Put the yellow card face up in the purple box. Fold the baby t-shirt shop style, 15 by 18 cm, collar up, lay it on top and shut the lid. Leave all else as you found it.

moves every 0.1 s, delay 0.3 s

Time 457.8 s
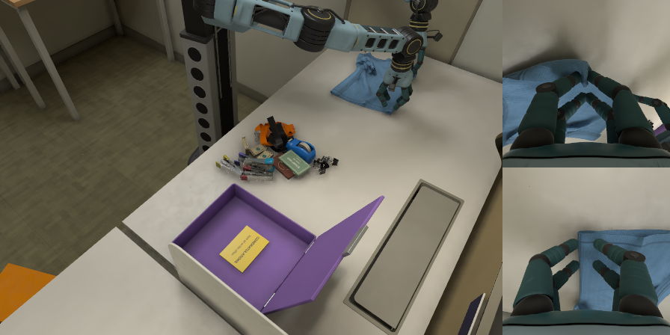C550 R619696482511599499413510549020t519482631i519518631m481518631r481482631e540622466 L642691520498594466505466406000t519506632i519490633m481495632r481505632e595622597

hold
hold
R498500499
R498503499
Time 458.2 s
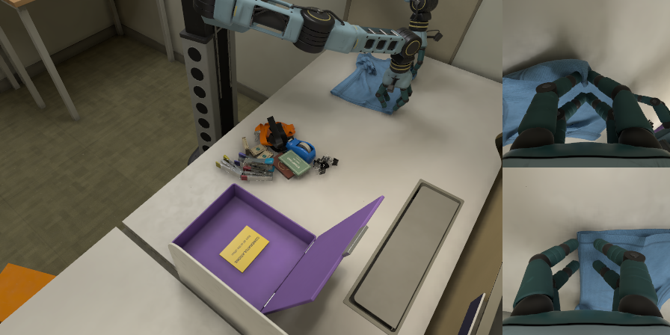C550 R619697482511599499414510550020t519482631i519518631m481518631r481482631e540622466 L642691520498594466505466406000t519506632i519490633m481495632r481505632e595622597

R498505499
R498506500
R498506500
R498506500
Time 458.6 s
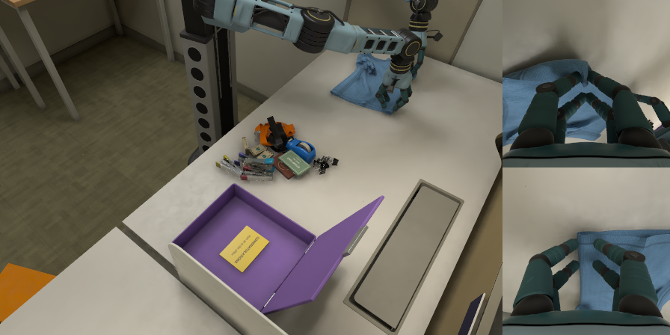C550 R619697482511599499414510550020t519482631i519518631m481518631r481482631e540622466 L642691520498594466505466406000t519506632i519490633m481495632r481505632e595622597

R497506499
R497507499
R498499499i500501500
Ri500503501m500501500
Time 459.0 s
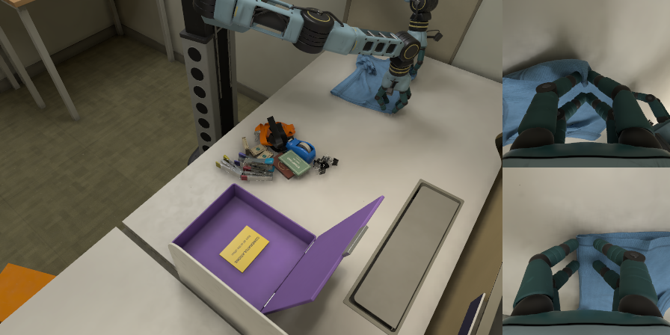C550 R619699482511599499414510550019t519482631i519517631m481518631r481482631e540624468 L641691520498594466505466406000t519506632i519490633m481495632r481505632e595622597

R499498499
Ri500503501
hold
hold
